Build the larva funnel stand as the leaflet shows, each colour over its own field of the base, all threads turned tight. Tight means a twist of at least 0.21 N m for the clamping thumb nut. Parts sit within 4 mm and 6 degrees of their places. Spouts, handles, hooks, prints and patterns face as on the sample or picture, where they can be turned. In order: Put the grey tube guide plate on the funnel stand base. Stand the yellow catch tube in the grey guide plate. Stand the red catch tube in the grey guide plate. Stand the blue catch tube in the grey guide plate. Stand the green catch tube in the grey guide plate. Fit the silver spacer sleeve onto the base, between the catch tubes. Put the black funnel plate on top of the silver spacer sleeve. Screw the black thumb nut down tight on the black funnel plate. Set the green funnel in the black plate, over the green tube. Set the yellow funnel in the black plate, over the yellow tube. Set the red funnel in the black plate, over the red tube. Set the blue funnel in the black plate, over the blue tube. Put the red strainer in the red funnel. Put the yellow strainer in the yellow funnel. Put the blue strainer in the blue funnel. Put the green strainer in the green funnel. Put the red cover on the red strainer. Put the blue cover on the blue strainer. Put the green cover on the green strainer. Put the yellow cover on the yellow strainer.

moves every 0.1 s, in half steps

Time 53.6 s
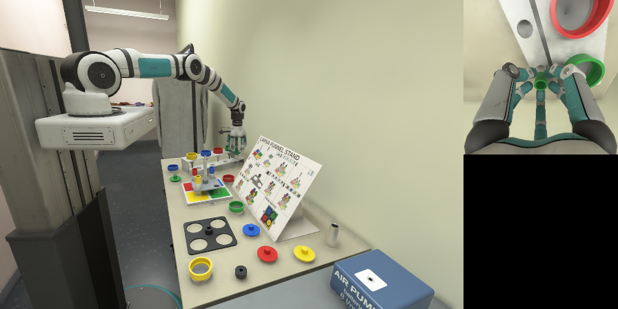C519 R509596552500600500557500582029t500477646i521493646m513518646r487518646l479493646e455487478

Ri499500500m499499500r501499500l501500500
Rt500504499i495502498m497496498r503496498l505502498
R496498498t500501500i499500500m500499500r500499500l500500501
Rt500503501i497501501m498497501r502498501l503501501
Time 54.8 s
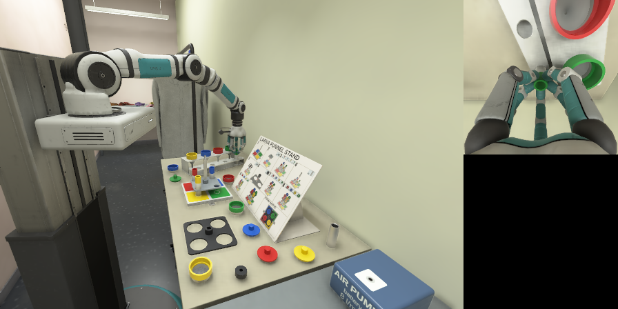C519 R509596552500600500557500582018t500482646i517495646m510514646r490514646l484494646e455487478

Rr508489492l514505492
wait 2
R497492496
R497486496
R499470497
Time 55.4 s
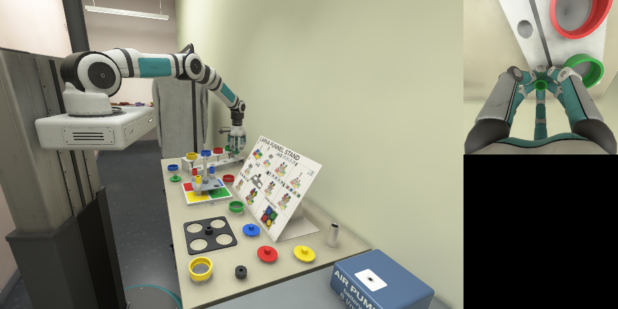C519 R509595552500600500557500582018t500482646i517495646m510514646r490514646l484495646e455486478

R497454496
R497432492
R494420481500498500500
R490418462500494500500
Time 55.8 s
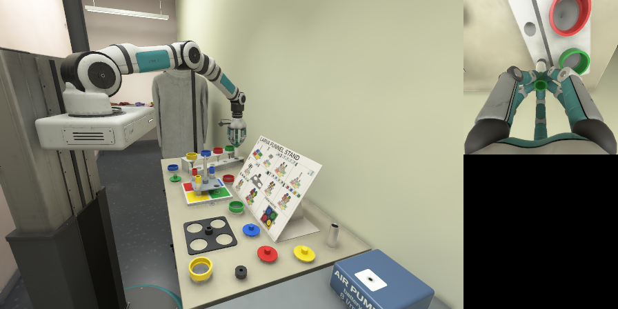C519 R509582550501600500556500583018t500482646i517495646m510514646r490514646l484495646e454474476

R484426441500492500500
R479442419499492502500
R475458406499492502500
R474468398500490500500
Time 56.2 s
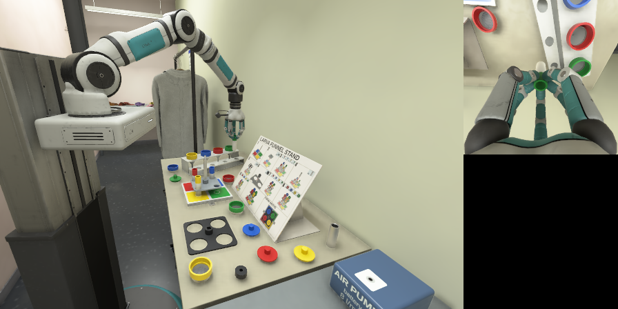C519 R505570534500600500551500586018t500482646i517495646m510514646r490514646l484495646e451452466

R474474398500490500500
R473478396499490502500i485503492m492487492
R473482396497490501500
R473484396498490499500
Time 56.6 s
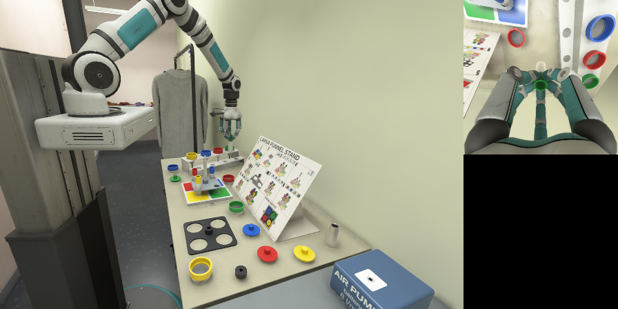C519 R499565512500600501544499590018t500482646i517494646m510513646r490514646l484495646e446436454

R473486396500490500500
R473490396499490502500
R473496396497490501500
R473504396498490499500
